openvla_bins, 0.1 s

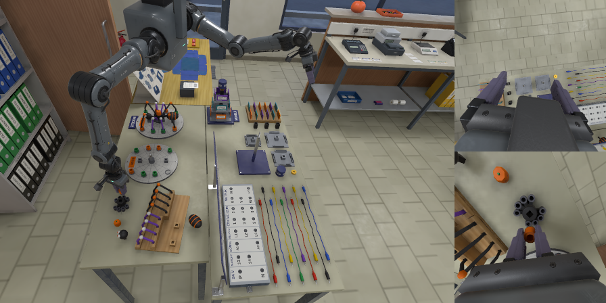R -517 190 1185, -9 68 73, -93 -32 19, 22. L 437 -395 1259, 42 66 62, -21 74 -64, 94. Base. Camera 1133, 8 -68 -73

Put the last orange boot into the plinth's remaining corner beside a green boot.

142 117 138 128 126 126 0 128 128 128 128 128 128 255 128 128 128
